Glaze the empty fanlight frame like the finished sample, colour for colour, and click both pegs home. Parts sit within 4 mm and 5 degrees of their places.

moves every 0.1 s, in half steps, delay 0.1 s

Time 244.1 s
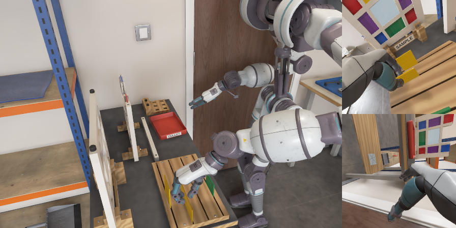C532 R542699605456568558421502438119t521486652i530630654m506630654e694644621 L507679403490600498596510526005t522452652i530431651m505424656e635576376

Lt502483496i499512495
L500502500t502479493i499515493m500503499
Lt502476491m500503499
Lt502472488m500505498
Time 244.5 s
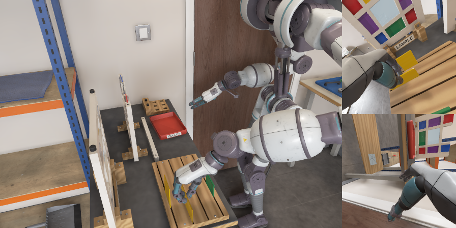C532 R542699605456568558421502438119t521486652i530630654m506630654e694644621 L508678403490600498596510526000t523449653i530431651m506430655e635576376

Lt502472487i499515493m500507497
Lm500509496
hold
L500500498t504474488m501503499
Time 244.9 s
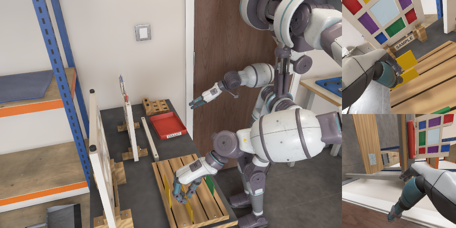C532 R542699605456568558421502438119t521486652i530630654m506630654e694644621 L508679403490600498596510526000t522448652i530430652m505430655e635576376

L500486498m501505498
L498466500m502507497
L496442508m501509496
L494428518i499514494m501511495
